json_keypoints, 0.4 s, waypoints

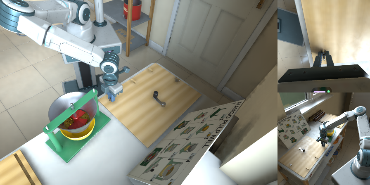R 501 47 24, 1 0 -100, 93 38 1, 14. Base. Camera 1032 -101 724, -57 32 -76, 39 92 9
{"arm": {"points": [500.8, 46.6, 144.2, 485.8, 40.3, 24.1, 517.0, 53.1, 24.3]}, "base": [0.0, 0.0, 0.000]}

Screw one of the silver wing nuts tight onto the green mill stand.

{"arm": {"points": [495.8, 37.5, 180.6, 487.2, 33.6, 60.6, 505.7, 41.6, 60.7]}, "base": [-0.1, 0.0, 0.000]}
